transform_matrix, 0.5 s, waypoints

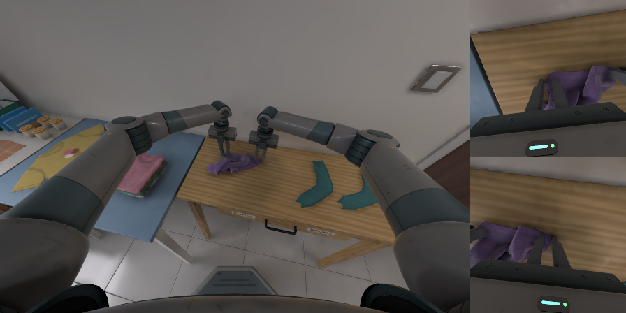R 670 -128 795, 1 3 -100, -25 -97 -3, 20. L 711 51 797, -1 -4 -100, -22 -98 4, 20. Base. Head 0 48. Camera 135 -1 1417, 67 0 -75, 0 -100 0
right matrix: 0.968 -0.251 0.012 0.670 -0.251 -0.968 0.030 -0.128 0.004 -0.032 -0.999 0.795; gripper: 0.020
left matrix: 0.976 -0.217 -0.006 0.711 -0.217 -0.975 -0.037 0.051 0.002 0.038 -0.999 0.797; gripper: 0.020
base: 0.000 0.000 0.000
head: -0.002 0.837

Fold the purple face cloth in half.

right matrix: 0.968 -0.251 0.012 0.671 -0.251 -0.968 0.029 -0.125 0.005 -0.031 -1.000 0.790; gripper: 0.012
left matrix: 0.976 -0.217 -0.005 0.710 -0.217 -0.975 -0.037 0.048 0.003 0.037 -0.999 0.791; gripper: 0.014
head: -0.003 0.838
